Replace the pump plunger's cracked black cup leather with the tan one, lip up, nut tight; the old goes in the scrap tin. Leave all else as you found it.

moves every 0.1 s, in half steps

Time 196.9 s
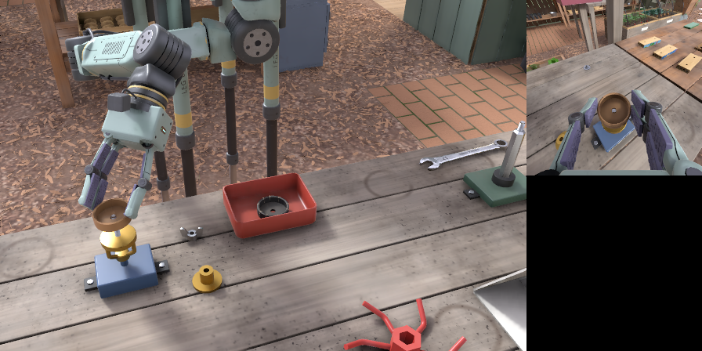C537 R445623398476559423405500530054e409619512

R500512500
R500512500
R500512500
R500512500
R500512500
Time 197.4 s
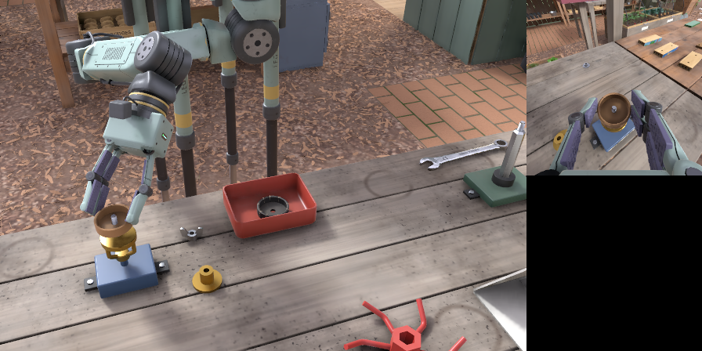C537 R445626398476559423405500530054e409621513

R500510500
R500510500
R500510500
R500512500
R500512500
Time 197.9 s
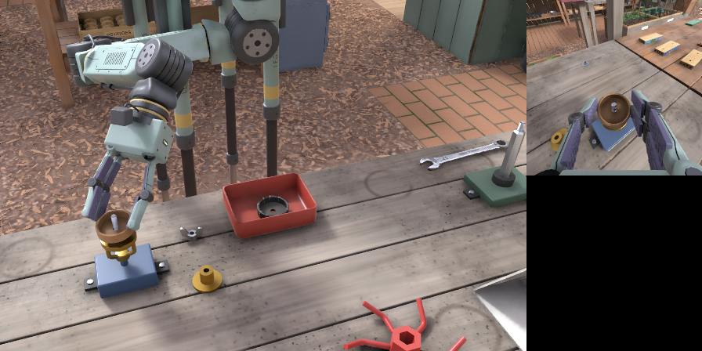C537 R445628398476559423405500530054e409623513

R500512500
R500512500
R500512500
R500508500
R500500500
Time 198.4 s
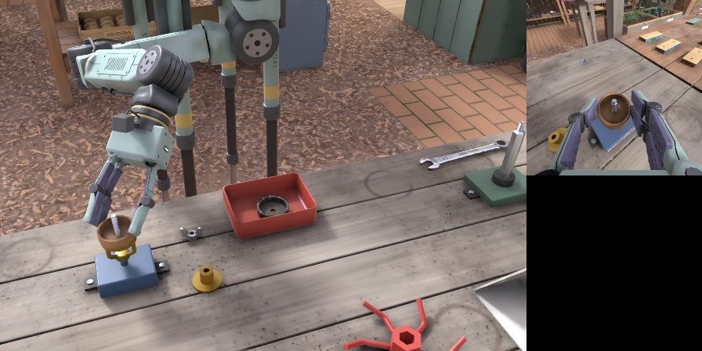C537 R445631398476559423405500530054e409624513

hold
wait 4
R500500500500500500518
hold
hold
hold
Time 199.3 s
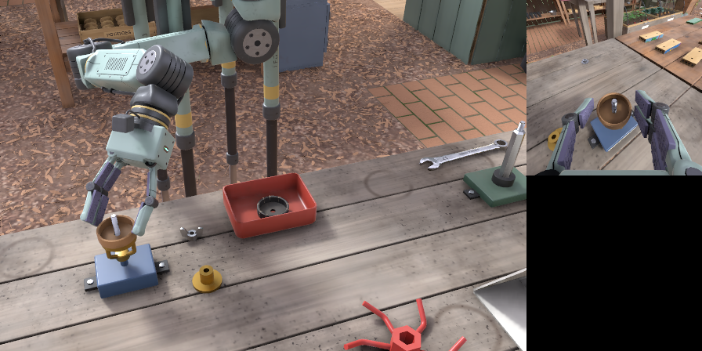C537 R445631398476559423405500530070e409624513

hold
hold
hold
R500490500
R500476500
R504460501503500500500
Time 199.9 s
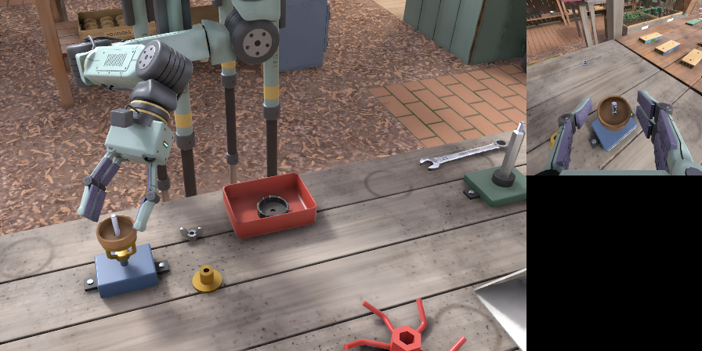C537 R445628398476559423405500530072e409623513

R511446498510500497500
R525452496522500494500
R540470492531500491500
R553492491537500490500
R556508494538500488500
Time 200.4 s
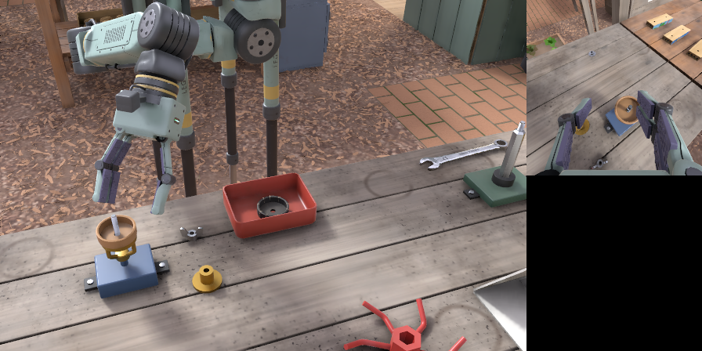C537 R455620396480577439405500530072e415610501

R553520494538500488500
R552526493538502488500
R550532492538500488500
R549536493538500488500e549476449
R546538494538500488500e549470456
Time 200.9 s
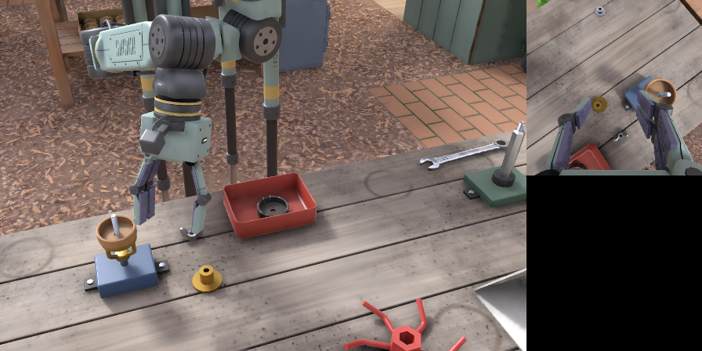C537 R467628394490594469405500530072e427604486

R542538496535500489500e549468459
R540540496535500489500e550478462
R534540497533500489500e548490461
R530538497526500491500e541496468
R522540496519500494500e531498478
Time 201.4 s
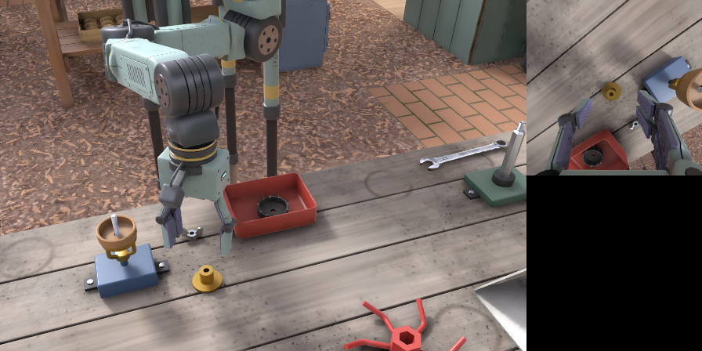C537 R477638393499600496405500530072e439600476

R514536498512500497500e520508482
R506528499e506512492
R503516500
R500506500500500500500
hold
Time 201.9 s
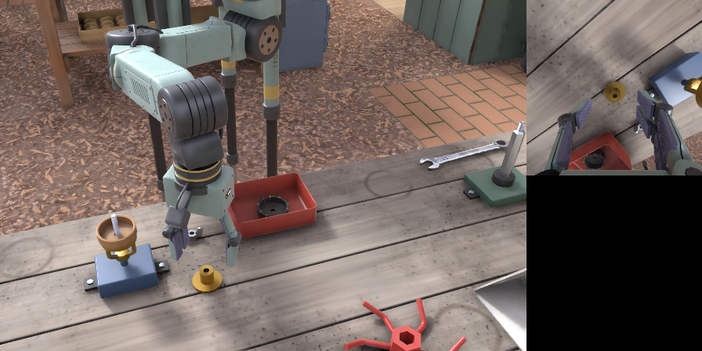C537 R478643393500600500405500530072e442601474

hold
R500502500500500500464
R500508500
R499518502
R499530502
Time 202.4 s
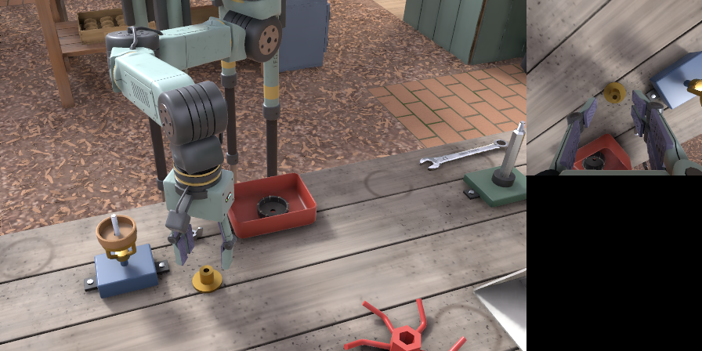C537 R478645393500600500405500530052e441602474

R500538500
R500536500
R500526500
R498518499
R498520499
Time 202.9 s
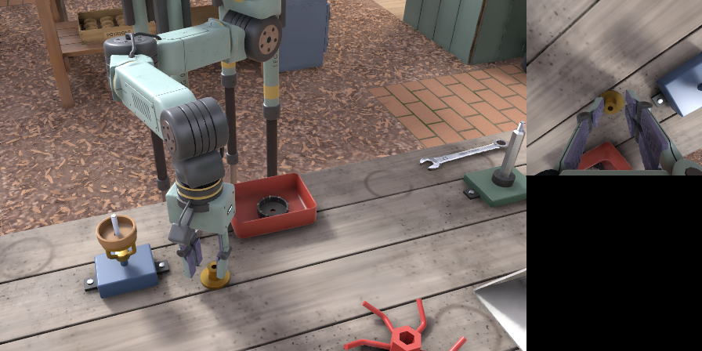C537 R478650393501600499405501530036e440605474

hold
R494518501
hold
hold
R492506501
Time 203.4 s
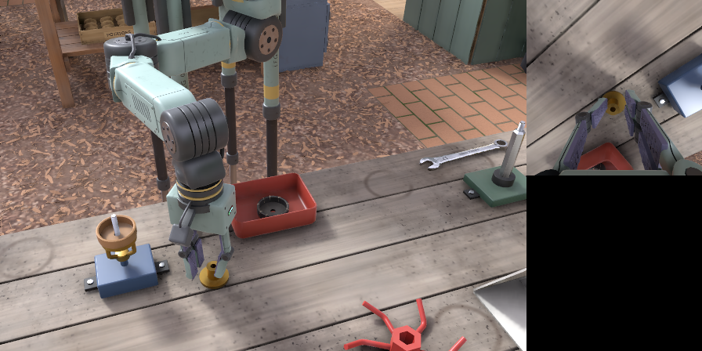C537 R479651393501600500405501530035e440605474

R492496501
R496486502
R505480504
R514486508
R517500510
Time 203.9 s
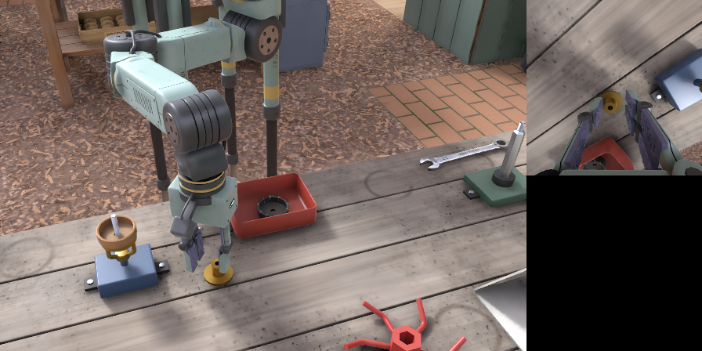C537 R480648394500600500405500530036e440604474

R513516509
R505524504
R500522500
R500516500
R500508500
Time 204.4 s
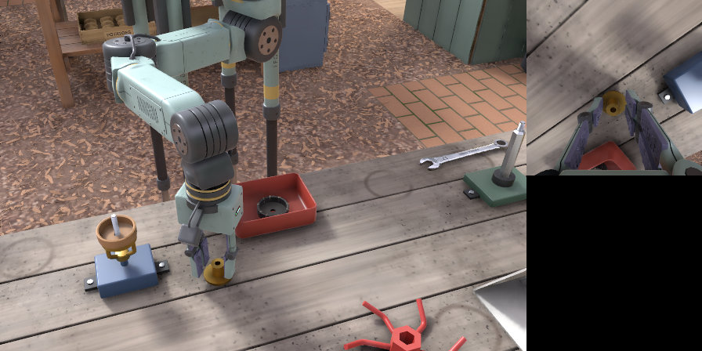C537 R481652395500600500405500530036e440606474

hold
hold
hold
R502500504
R504500508
R506500509
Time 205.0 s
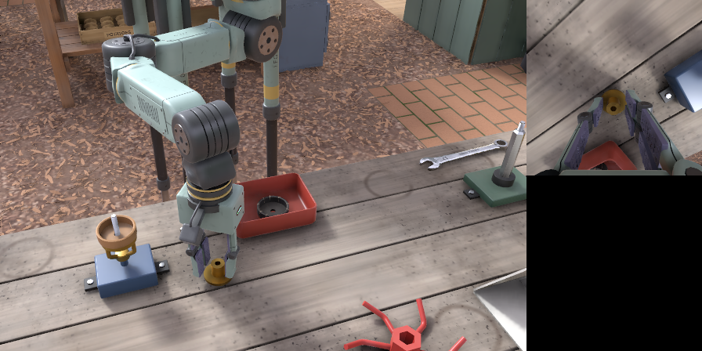C537 R481653396500600500405500530036e439606475

R506500509
hold
hold
hold
R500500500500500500464
hold
